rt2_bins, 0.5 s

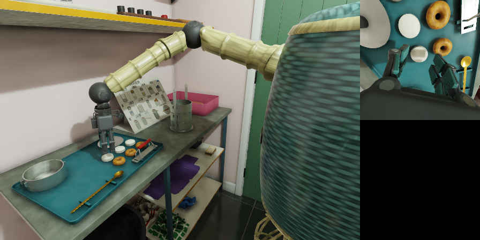R 803 0 72, 3 5 -100, -82 57 1, 59. Base. Camera 192 504 471, 42 -83 -37, -90 -44 -3

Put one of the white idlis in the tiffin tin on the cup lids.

0 138 144 122 129 128 122 121 128 128 128
